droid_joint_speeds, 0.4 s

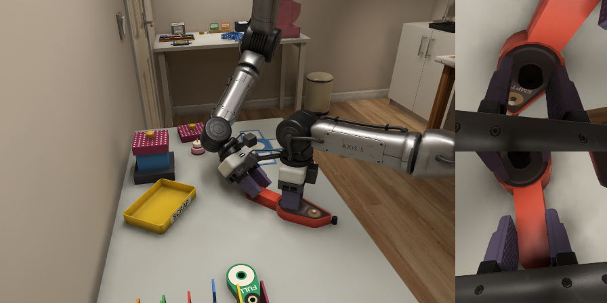R joints -32 23 -9 97 76 -65 72, 149 -186 36, -2 80 -60, 100 3 0, 31. L joints 10 4 -86 90 10 -87 14, 142 -96 42, 0 0 -100, -95 -32 0, 38. Torso joints 654. Base. Camera 703 209 519, -65 -58 -49, -65 76 -3

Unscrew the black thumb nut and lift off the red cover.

[0.00, 0.00, 0.00, 0.01, 0.00, 0.00, 0.01, 1.00, 0.50, -0.04, -0.60, 0.00, 0.48, 0.16, -1.55, 0.59, -0.002, 0.000, 0.000, 0.000]
